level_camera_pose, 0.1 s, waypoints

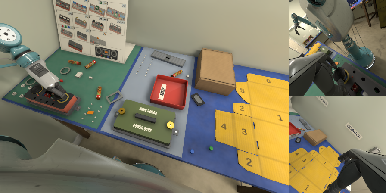R 500 158 2, 0 100 0, 31 0 95, 96, tips 15 -12 123, 21 106 124, 4 106 125. L -337 402 267, 0 100 -3, -85 2 53, 24, tips 16 -20 107, 16 -73 108, 6 -45 64. Base. Head 18 57. Camera 471, 0 84 54, 100 0 0
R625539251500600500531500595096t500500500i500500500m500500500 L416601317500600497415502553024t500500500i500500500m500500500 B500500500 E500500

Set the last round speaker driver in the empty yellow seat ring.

R625539250500600500531500595096 L416604317499600497416501554008t501488496i502512495 E498499
